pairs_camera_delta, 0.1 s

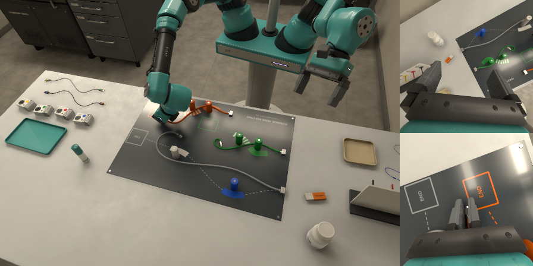R -161 -65 1028, -46 29 84, 45 -74 50, 10. L 313 -103 703, -37 89 26, -57 -43 70, 94. Camera 801, -8 -59 -80

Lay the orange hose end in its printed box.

R: position x=-1 y=-6 z=-8 rotation rx=-0.8 ry=-1.0 rz=-0.4 grip=-10 | L: position x=+0 y=+0 z=+0
